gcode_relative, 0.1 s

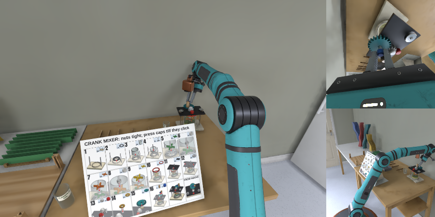R 840 138 975, -34 25 -90, -60 -80 0, 18. Base. Camera -66 252 1393, 88 6 -47, 7 -100 -1

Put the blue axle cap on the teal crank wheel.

G91 G1 X0.0 Y-0.4 Z-4.8 A0.0 B0.0 C0.0 S0.0
